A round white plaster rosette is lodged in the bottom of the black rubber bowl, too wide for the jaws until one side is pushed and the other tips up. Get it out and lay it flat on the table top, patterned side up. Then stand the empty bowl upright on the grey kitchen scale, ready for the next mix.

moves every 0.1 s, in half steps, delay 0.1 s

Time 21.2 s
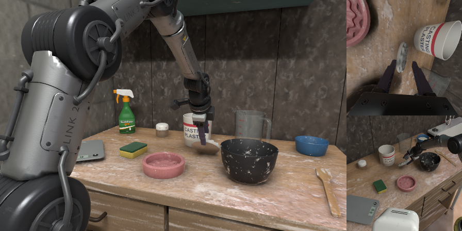C512 R530560440519582554528443577050e492467351

R495550485
R495542485
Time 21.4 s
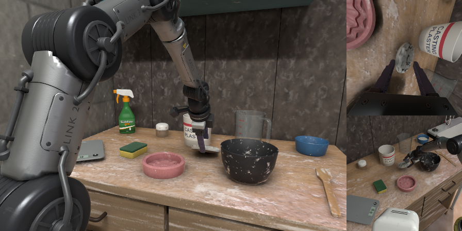C512 R530565438519582554528443577050e492469352

R496532488
R496520488
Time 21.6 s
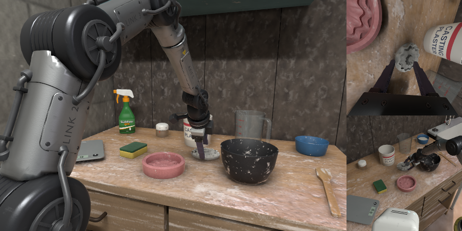C512 R529570437519582554528443577050e493471353

R493510485
R492504482
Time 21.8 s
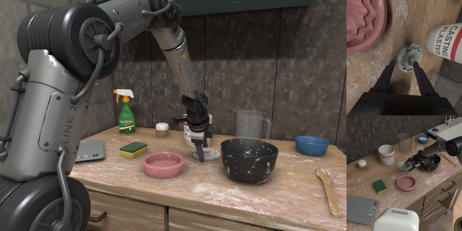C512 R529571435519582554528443577050e493472353

R494500483
hold
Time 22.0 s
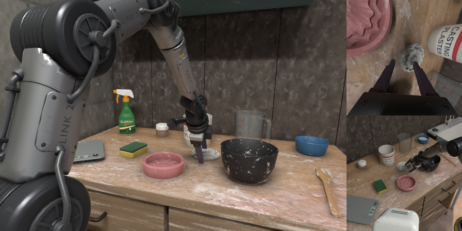C512 R528572433519582554528443577050e492471351

R499500497
hold
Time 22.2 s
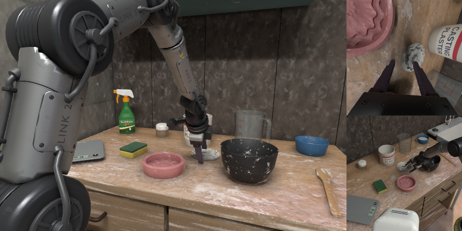C512 R528572433519582554528443577050e492471350

hold
R498480495495498502500
R494458487487498506500
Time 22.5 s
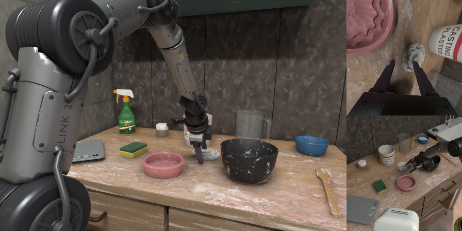C512 R528572433519582554528443577050e492471350

R491432478479500509500
R489416466470500510500
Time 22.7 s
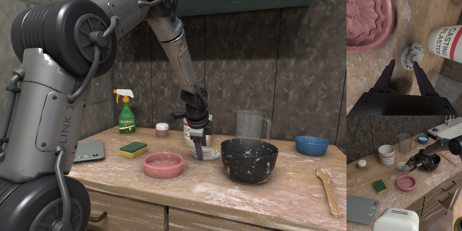C512 R527567431517585550528447580050e491467350

R500414455471500508500
R512428447473500509497
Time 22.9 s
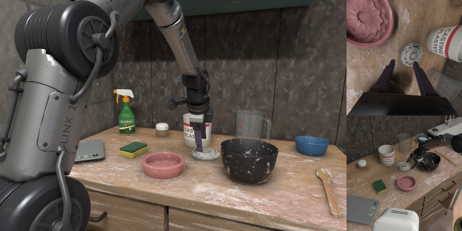C512 R526558428514590541530457585050e490462347

R531456430478500509500
R551482417483500506500
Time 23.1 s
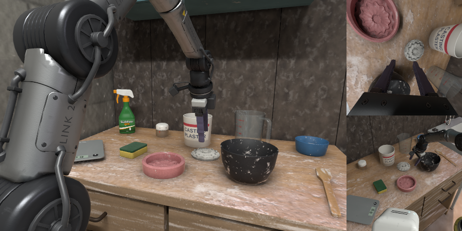C512 R527549422511594531531467589047e490459343

R559494411487500506500
R562496410488500504497
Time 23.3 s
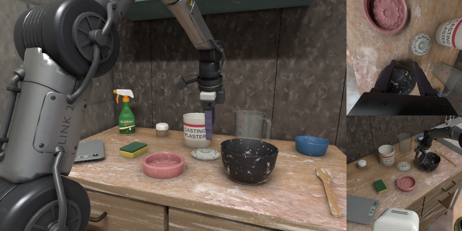C512 R533547412509596525532473591047e492458340

R562496410488500504500
R558496413488500504500
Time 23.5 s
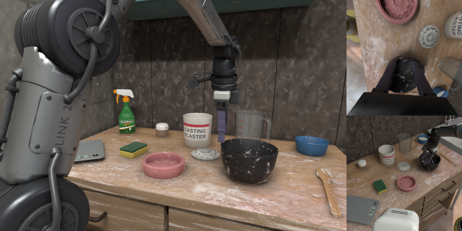C512 R540547402507598521532478592044e495457336

R544498433490500503500
R529498457493500502500
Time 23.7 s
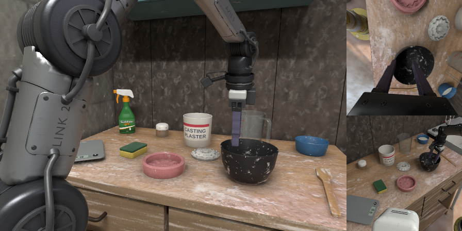C512 R547546392505598517533483593044e498456333

R515500478
hold
